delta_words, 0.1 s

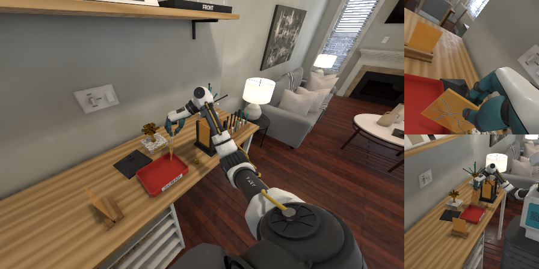R -139 405 517, -29 95 -8, -92 -30 -23, 0, tips 15 40 124, 24 54 126, 6 54 125, -10 43 56, -22 42 51. Base. Head -37 38. Camera 625, 0 62 78, 100 0 0

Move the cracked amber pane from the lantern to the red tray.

R left 16 down 14 near 6 tipaway 1 ccw 3 tipleft 1t503519492i498490496m499491495r500499500l500500500 B500500500
